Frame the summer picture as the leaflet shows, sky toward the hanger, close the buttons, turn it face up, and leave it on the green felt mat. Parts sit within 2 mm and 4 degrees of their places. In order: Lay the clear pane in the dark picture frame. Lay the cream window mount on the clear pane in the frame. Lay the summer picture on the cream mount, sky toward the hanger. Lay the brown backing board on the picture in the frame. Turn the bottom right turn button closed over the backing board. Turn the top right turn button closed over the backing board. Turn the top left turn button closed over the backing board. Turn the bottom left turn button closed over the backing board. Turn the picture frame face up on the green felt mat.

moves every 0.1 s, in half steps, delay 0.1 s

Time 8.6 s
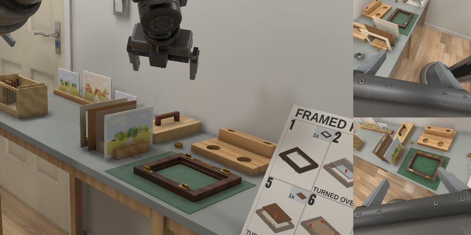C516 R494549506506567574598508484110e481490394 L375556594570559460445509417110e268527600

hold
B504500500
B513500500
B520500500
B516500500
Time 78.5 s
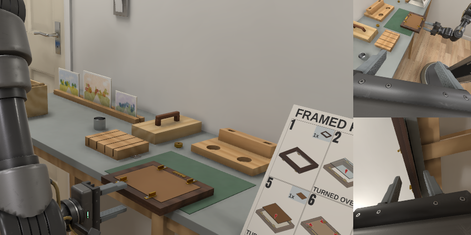C516 R474627517573500568500600499051e444599421 L378556600570559460445509417110e271528606

R535500530e497506512
R526500522500500500460e498506511
R514500512500500500460
R507500504500500500460
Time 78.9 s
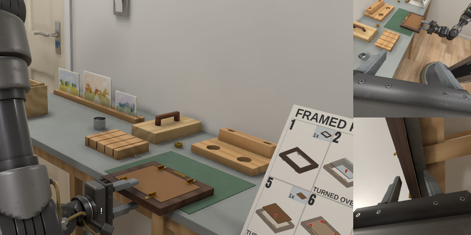C516 R480627522574500568500600499049e443600423 L378556600570559460445509417110e271528606

R502500501500500500466
R500500500
hold
R500500500
R500492500503500502500
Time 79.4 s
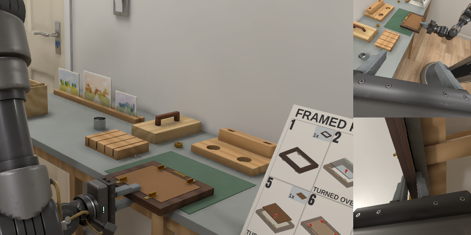C516 R480627522574500568500600500019e443600423 L378556600570559460445509417110e271528606

R500482500507500507500
R500468500518500517500
R502456501530500524500
R502440504542500535500
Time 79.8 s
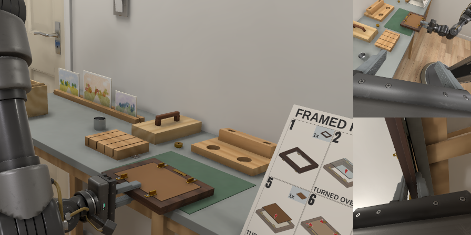C516 R481624522574502568492599506019e445599421 L378556600570559460445509417110e271528606

R504432508552500541500
R509426511559500548500
R512430515562502551500
R514438519561500552500e515498510
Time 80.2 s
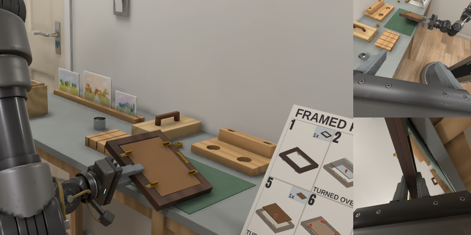C516 R482613524574502568467588534019e446598420 L378556600570559460445509417110e271528606

R516446520561500552500e519500515
R519456522561500552500
R517472525561498557500
R519484529562496558500
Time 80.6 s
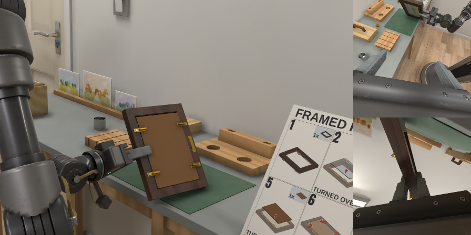C516 R485602527574500567443551564021e448598422 L378556600570559460445509417110e271528606

R519492529562496558500
R521500530564496559500
R521504530563496561500
R520510528560496561500e523496515
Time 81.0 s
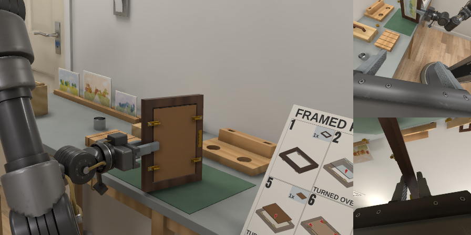C516 R490600533574500567433490574021e450600428 L378556600570559460445509417110e271528606

R518512527558496562500e523496515
R517512525553500566500e522496514
R516510523546502571500e518498517
R514510519540506577500e517498518
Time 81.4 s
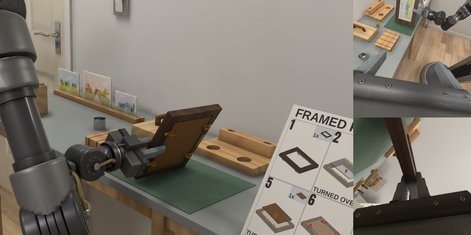C516 R493602538573505568446443562019e453600431 L378556600570559460445509417110e271528606

R512514515538510577500e517500518
R508522513538516573500e514500519
R506530509538518566500
R504534505534518551500
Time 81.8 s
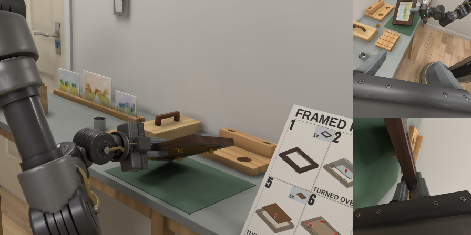C516 R496606541570527566490411545019e456600434 L378556600570559460445509417110e271528606

R502534501530516539500
R500526500522510524500
R500514500515506514500
hold
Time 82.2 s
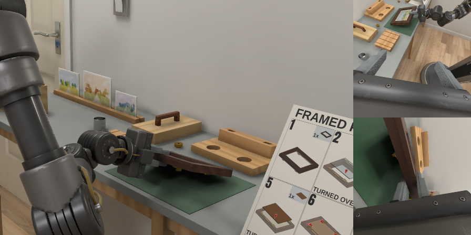C516 R496613542568535565523406526019e457599434 L378556600570559460445509417110e271528606

hold
R498500499
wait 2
R500500500501502503525
hold
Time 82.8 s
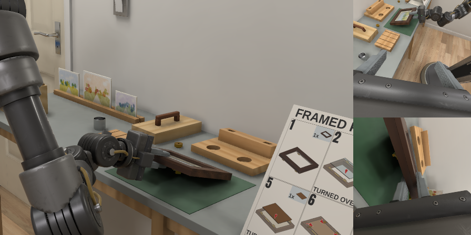C516 R496614542568534565524406524019e456600434 L378556600570559460445509417110e271528606

hold
R500500500500500500500
hold
hold
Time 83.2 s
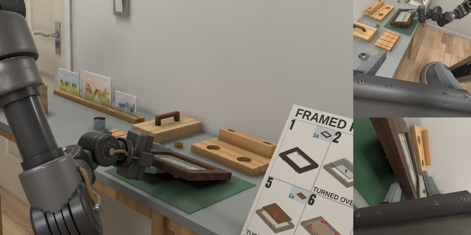C516 R496614542568535565525406524045e456600435 L378556600570559460445509417110e271528606

R498504499498500503500
R496512495493500507500
R491522492486500515500
R488530490480500520500
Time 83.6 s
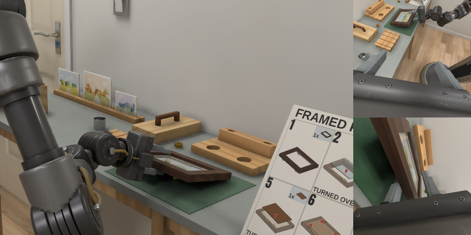C516 R495616541566541563529409528045e456600435 L378556600570559460445509417110e271528606

R486532488475500527500
R485530486474500528500
R485524483475500527500e540480500
R483516482482500520500e531482496
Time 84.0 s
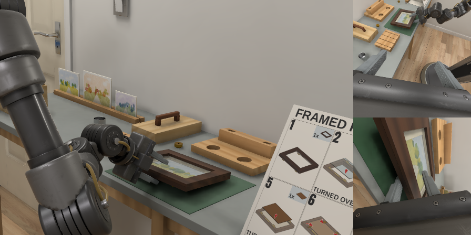C516 R493622539557562554544421543045e461598436 L378556600570559460445509417110e271528606

R478508478488500511500e511492495
R473498475
R463490469500500500536
R454486458505500496500
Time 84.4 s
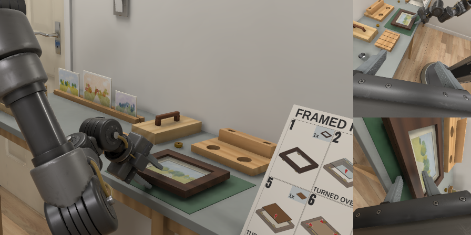C516 R489623535554567551548426547044e462597435 L378556600570559460445509417110e271528606

R443484445512500489500
R436484434519502479500
R436484434522502474500
R445486442521502475500
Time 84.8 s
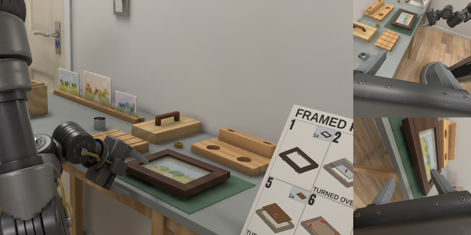C516 R476619523560555558540416538080e440601424 L378556600570559460445509417110e271528606

R461488460517500482500
R480494482
hold
hold
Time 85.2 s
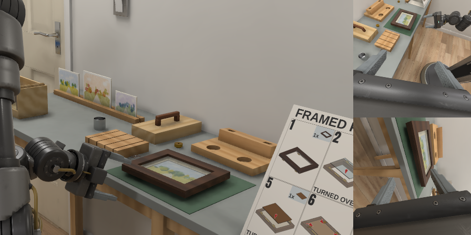C516 R471618518564546561533411532080e435598415 L378556600570559460445509417110e271528606

hold
hold
hold
hold
hold
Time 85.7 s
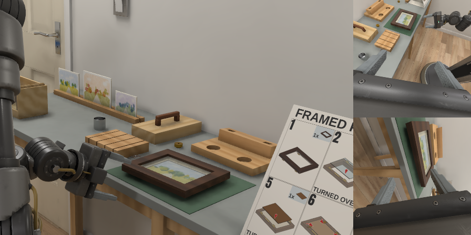C516 R471618518564546561533411532080e435598416 L378556600570559460445509417110e271528606

hold
hold
hold
hold
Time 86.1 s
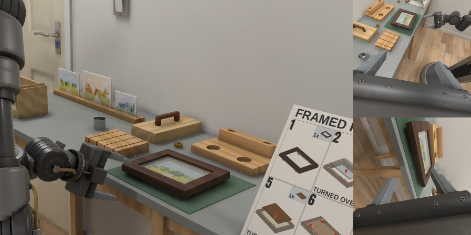C516 R471618518564546561533411532080e435598416 L378556600570559460445509417110e271528606

hold
hold
hold
hold
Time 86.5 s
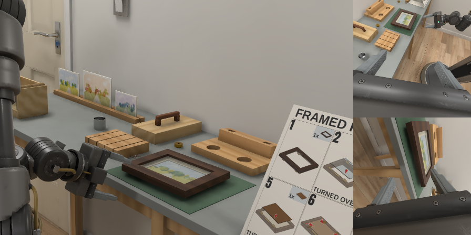C516 R471618518564546561533411532080e435598416 L378556600570559460445509417110e271528606

done
